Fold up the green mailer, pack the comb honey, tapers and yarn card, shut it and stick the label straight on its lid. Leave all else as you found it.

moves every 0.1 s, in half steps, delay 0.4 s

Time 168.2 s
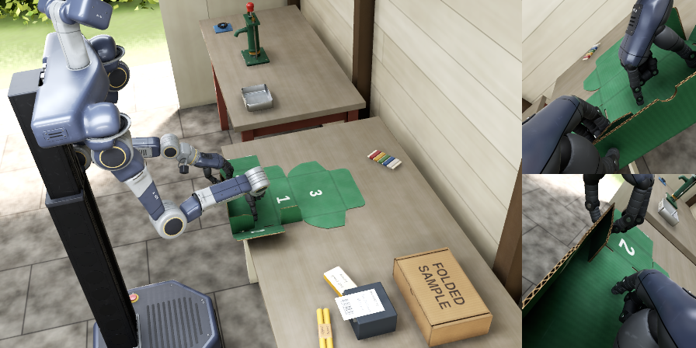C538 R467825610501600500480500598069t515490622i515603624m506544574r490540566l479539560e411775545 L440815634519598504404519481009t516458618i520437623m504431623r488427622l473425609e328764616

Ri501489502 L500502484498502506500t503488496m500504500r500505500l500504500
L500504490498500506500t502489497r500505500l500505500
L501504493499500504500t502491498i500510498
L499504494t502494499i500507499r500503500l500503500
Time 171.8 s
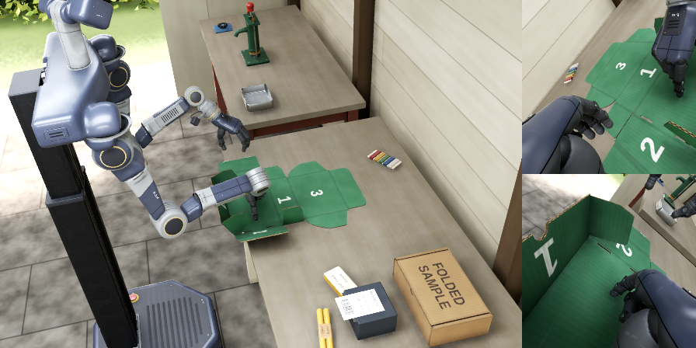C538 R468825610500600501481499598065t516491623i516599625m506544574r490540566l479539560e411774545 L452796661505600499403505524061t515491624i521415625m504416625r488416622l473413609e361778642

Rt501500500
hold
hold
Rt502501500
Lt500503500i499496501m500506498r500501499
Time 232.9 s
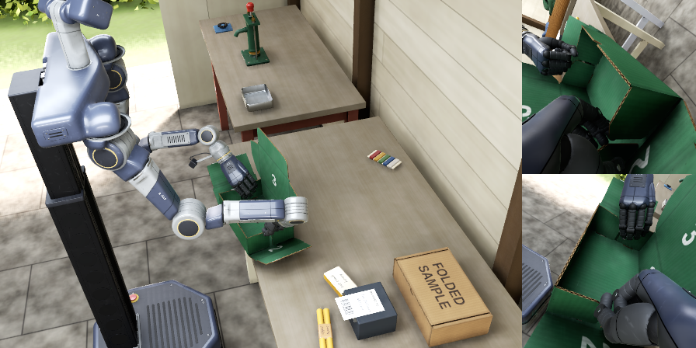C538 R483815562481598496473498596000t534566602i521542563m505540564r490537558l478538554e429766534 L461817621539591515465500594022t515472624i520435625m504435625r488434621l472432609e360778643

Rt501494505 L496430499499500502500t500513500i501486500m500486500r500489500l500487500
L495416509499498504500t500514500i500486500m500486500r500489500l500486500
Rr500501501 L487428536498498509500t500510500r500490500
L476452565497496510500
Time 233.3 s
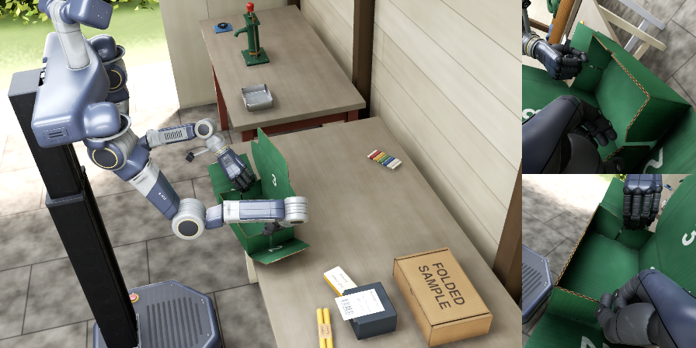C538 R483815562481598497473498596000t534566602i521542563m505540564r490538559l478538555e429766534 L459807620539591515465500594024t515472624i521434625m504434625r488433621l472431609e360778643

L468476582494496511500
Rt502494505 L464492589496496512500
L463500591496496512500
L464502589496496512500
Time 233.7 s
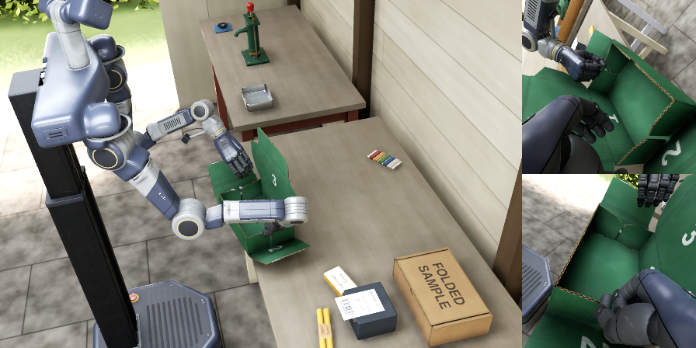C538 R483815562481598497473498596000t534565602i521542563m505540564r490538559l478538555e429766534 L457793625535593514464500593050t515486624i521421625m504420625r488421621l472418610e365778644

L464506589496496512500
L468516585497496510500
L478546559498498509500
L488570531498498509500
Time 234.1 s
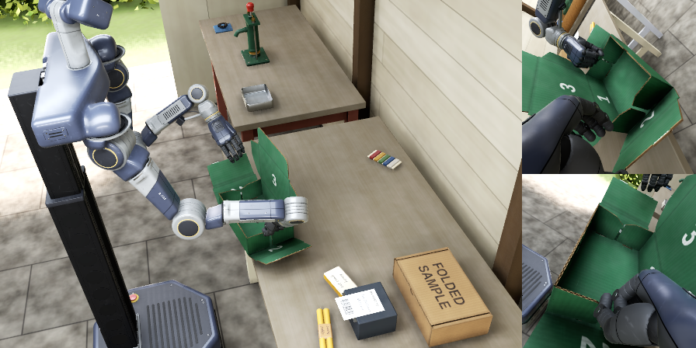C538 R483815562481598497473498596000t534565602i521542563m505540564r490538559l478538555e429766534 L449791645527595511461501592052t515487624i521420625m504420625r488419621l472417610e365778644

Rr500501502 L494552511
L499518502
Rt502495505
hold
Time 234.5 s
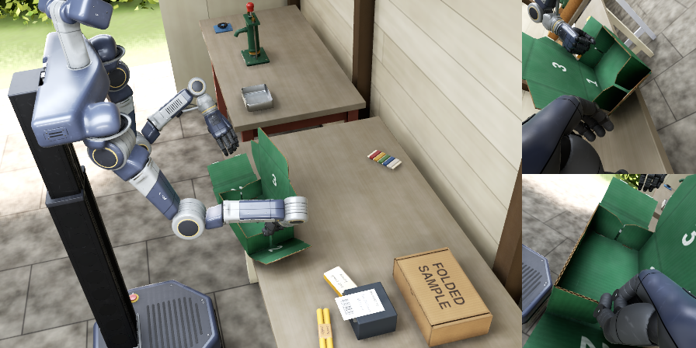C538 R483815562481598497473498596000t534565602i521542563m505540564r490538558l478538555e429766534 L443798660520597509459500591052t515487624i521420625m504420625r488419621l472417610e367778645

L502498494
L515492466
L528482436
Rt502495504r501500501 L532470428
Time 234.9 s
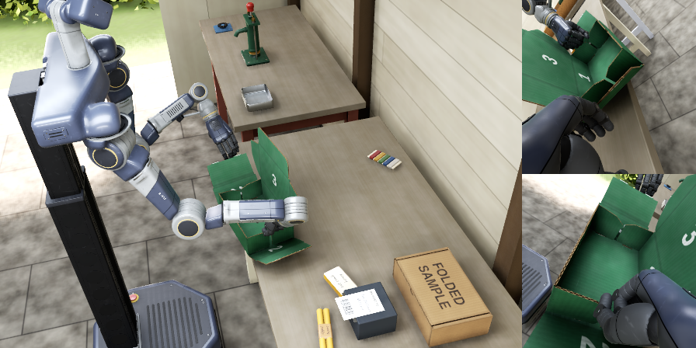C538 R483815562481598497473498596000t534565602i521542563m505540564r490538559l478538555e429766534 L442802661519598509458500591052t515487624i521420625m504420625r488419621l472417610e366778644

L530460434
L531462433i500499501m500499501
L534468425
L537480419
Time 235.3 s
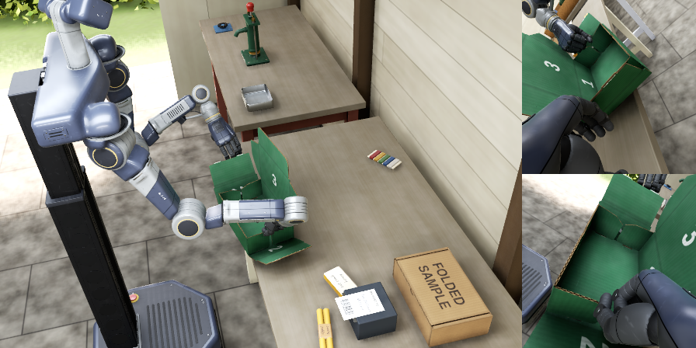C538 R483815562481598497473498596000t534565602i521542563m505540564r490538559l478538555e429766534 L446800652519598509458500591051t515487624i521420625m504420625r488419621l472417610e366778644

L537494419
Rt501495505 L533510424
L529520431
L523530446m500498500
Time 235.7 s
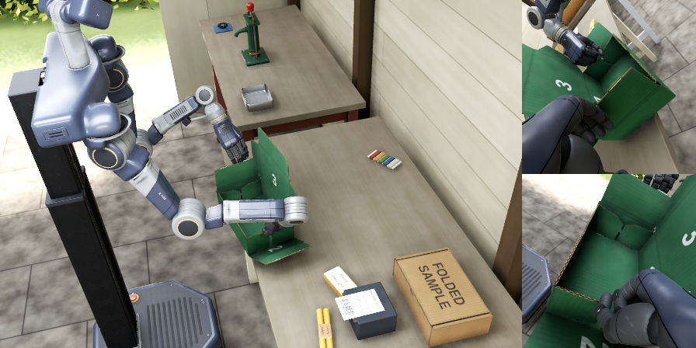C538 R483815562481598497473498596000t535565602i521542563m505540564r490537559l478538555e429766534 L454792635519598509458499591052t515487624i521419626m504420626r488419621l472417610e372778647

Rr500501501 L516538461
L510546475
L507550485i501496500
Rr500501502 L502552494i501495500
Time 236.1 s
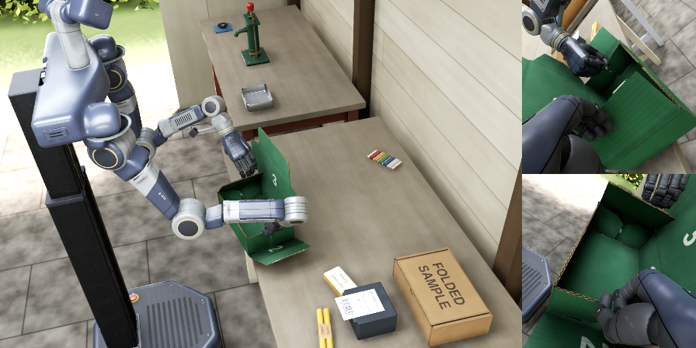C538 R483815562481598497473498596000t534565602i521542563m505540564r490537559l478538555e429766534 L460795622519598509458499591051t515487624i521421626m504421626r488419621l472417610e375777647

L500550500t500496500i501502500m500505499r500504500l500503500
L498542506t500495500i500504500r500505500l500504500
L497530510t500495500m500505500r500505500
L498524509t500496500i500505500m500504500r500505500l500504500
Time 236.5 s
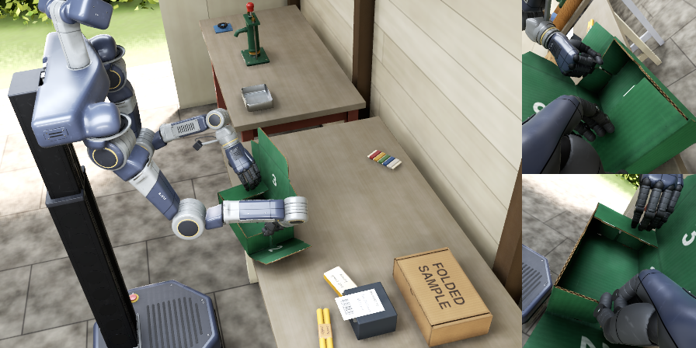C538 R483815562481598497473498596000t534565602i521542563m505540564r490538558l478538555e429766534 L463806617519598509458500591052t515487624i521422625m504419626r488419621l472417610e373778646

L498524506t500496500i500499500m500504500r500505500l500504500
L498522506t500496500m500505500r500505500l500504500
L498518506t500496500i500498500m500501500r500505500l500504500
L499516504t500496500m500499500r500505500l500504500
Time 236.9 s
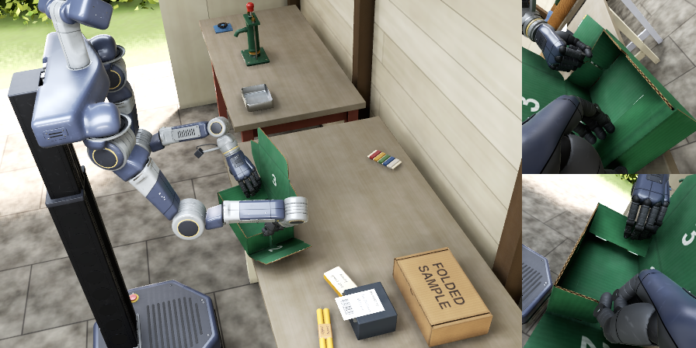C538 R483815562481598497473498596000t535565602i521542563m505540564r490538559l478538555e429766534 L462812618519598509458500591043t515482624i521424625m504424625r488425622l472421609e371778646

L499514504t500496500r500505500l500504500
L498510506t500496500r499500500l500505500
Rr500500501 L498508506t500496500r500499500l500505500
L498506506t500496500l500505500
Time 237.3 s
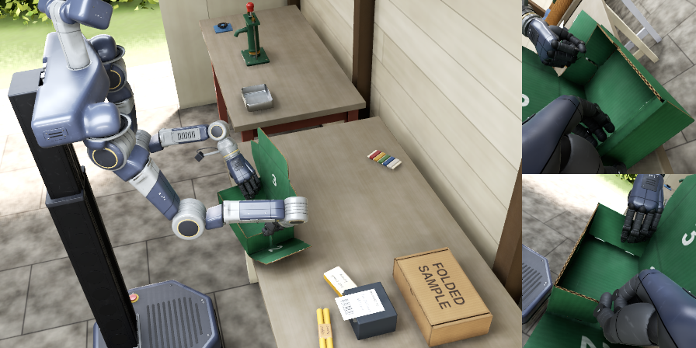C538 R483815562481598497473498596000t535565602i521542563m505540564r490538559l478538555e429766534 L462816619519598509458500591037t515477624i521423625m504427625r488431622l472426609e370778645

L498506506t500496500l500506500
L497504507t500496500l500506500
Rr501501501 L497502507t500496500l500506500
L496500505496500499500t500497500r500501500l500501500
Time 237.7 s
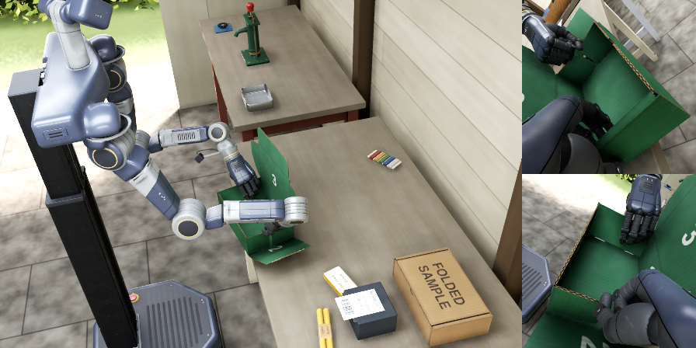C538 R483815562481598497473498596000t535565602i521542563m505540564r490538559l478538555e429766534 L461818620519598509458500591033t515473624i521423625m504426625r487431622l472432610e369778645

Rt500494506 L496496505490502497500t500496500
L496494505487502494500r500501500
L498492506487502494500t500498500
L499492504487502494500t501489496i500506499m500503499l501492499
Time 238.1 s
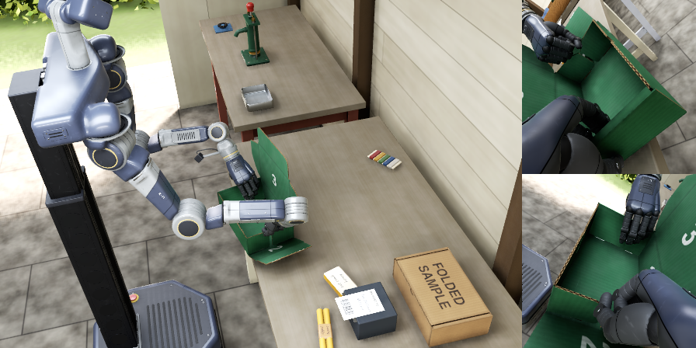C538 R483815561481598497473498596000t535565602i521542563m505540564r490538559l478538555e429766534 L461819621519598509459500591029t515468624i521423625m504426625r487430622l472437610e368778645

L499494504489502494500t502477490i500513498m500507498r500502499
L500496503494502495500t504468484i500518496m500510497r500504499
Rr500500501 Lt503473487r501505499
Lt503477489i499512497m500507499l500502500
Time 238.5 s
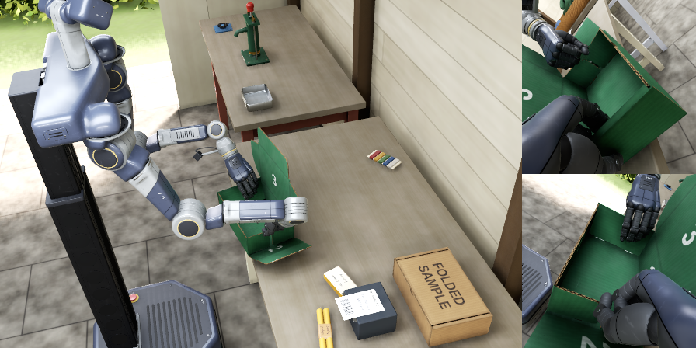C538 R483815561481598497473498596000t534565602i521542563m505540564r491538559l478538555e429766534 L461817621523597498461511591025t516465624i521424625m504426625r487429622l472434610e366778644

Rr499500501 L502498491i499512497m500507499r500505499l500502500
Lt503478490
Lt504478489m500505498l500501500
Rr500501501 Li500509498r500503499
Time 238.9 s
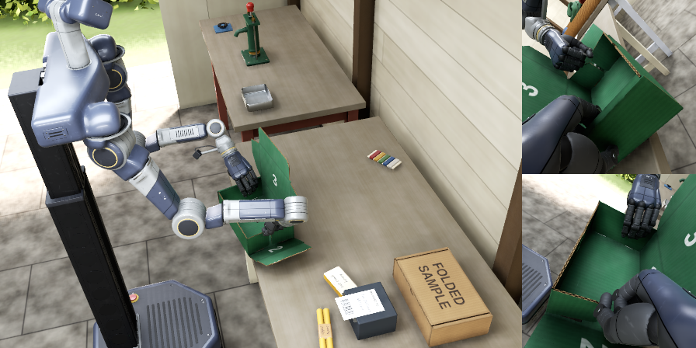C538 R483815562481598496473498596000t534565602i521542563m505540564r491538559l478538555e429766534 L460817623525597495462515591008t515455621i521433624m504432623r488432621l473428609e365778644

L502498491501500498500t504479490m501505499
L499508489510498490500t503482492i500507498m501504499l499501500
R494518495 L497516488519498482500t503484493i499506498
L498514486521496481500t502485493i499505498m500503499
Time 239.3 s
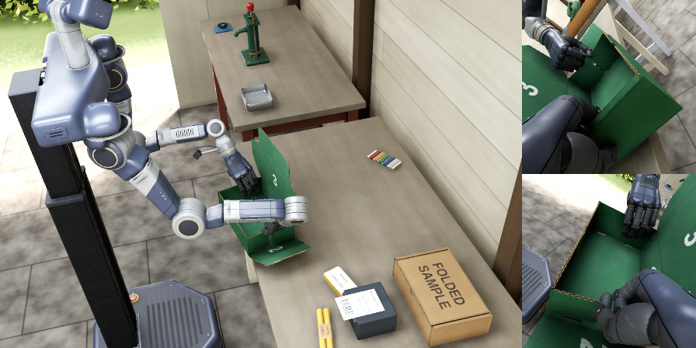C538 R483815562481598496473498596000t535565602i521542563m505540564r490537559l478538555e429766534 L460817623525597495462514591004t515455621i521436624m504435623r487434621l473430609e365778644

Rr501501501 L500512487520496485500t502486494i500504499m500502499r501501500l500501500
L500512487520496488500t502487494i500503499
L500514487520496488500t502488495l500501500
L500516487520494488500m500501500l500501500
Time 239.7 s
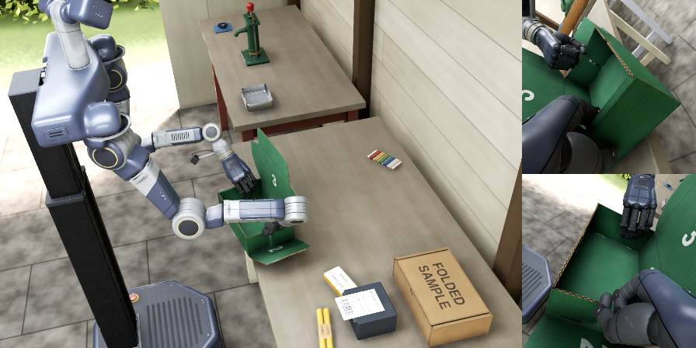C538 R483815562481598496473499596000t534565602i521542563m505540564r490538559l478538555e429766534 L460819623533594505461509592004t516455622i521436624m505436624r487435621l472431609e362778643

R494516495 L500516487520494491500
R494508495r500500501 L502514488520494491500i500502500l500501500
R494496495 L502514488519494489500t504488495
R495486496 L499518492515494491500i500503500m500502500l500501500
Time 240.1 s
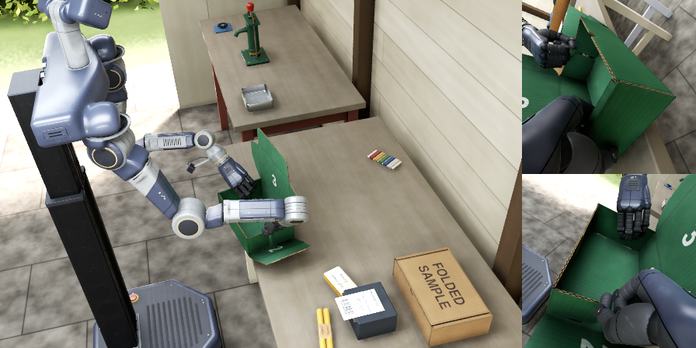C538 R483815562481598496473499596000t534565602i521542563m505540564r490538559l478538555e430765534 L460820622542589520458500591005t515456622i521436623m504436623r488435621l472432609e356778642

R497474498 L497522495511496496500i500504499r500502499
R496444499t500503497 L495524496t504488496m500503499l500501500
R497418500501500498500t500505495r500500499 L495526496
R498424499504496488500 L494530498r500501500l500501500
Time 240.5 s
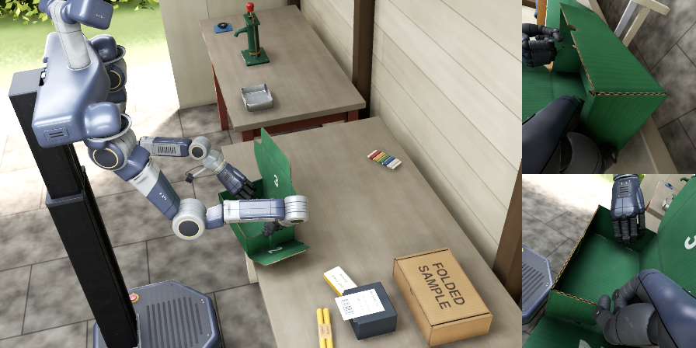C538 R483814561480598495473499596000t535562606i521542563m505540564r491538559l478538555e429766534 L461822622547582534453491588006t514456622i521435624m504435624r488435621l472433609e352777642

R497444498506492479500 L493534499500500503500t503484493i500504500m500502500r500500501
R498458496508488473500 L493534502l500501500
R502462494511488470500 L493534502r500501500
R508472486511488470500
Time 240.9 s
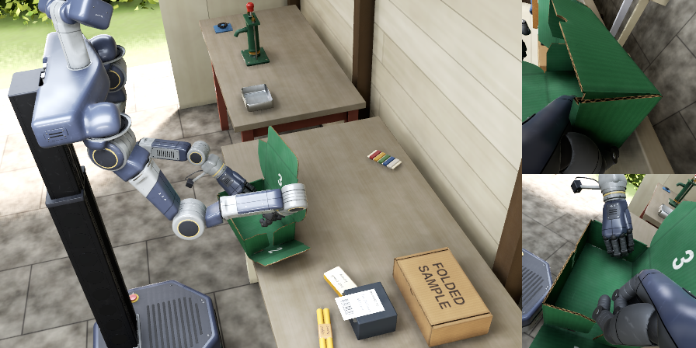C538 R483801561482598496473499596000t535563604i521542563m505540564r490538559l478538555e429765534 L461824621548580537451489587006t514457623i520437623m504436624r488436620l473434609e351777642

R515482481508488473500
R513492487505492484500
hold
hold
